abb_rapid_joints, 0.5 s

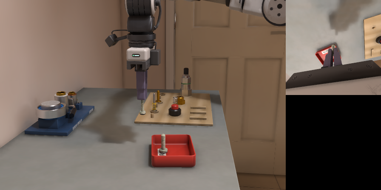R joints 28 102 -95 118 -82 80 -88, 614 219 139, 1 0 -100, -6 -100 0, 5. Torso joints 667. Base. Camera 474 1038 360, 16 -95 -26, -99 -16 -2
MoveAbsJ [28.2,101.8,-94.8,117.8,-82.1,80.2,-88.0], vmax, fine, tool0;
g_MoveTo 5.4;
Set_torso [666.5];
Set_base [0.0,0.0,0.0];

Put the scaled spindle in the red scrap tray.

MoveAbsJ [14.9,100.1,-97.3,121.4,-84.9,78.3,-71.2], vmax, fine, tool0;
g_MoveTo 0.0;
Set_torso [665.1];
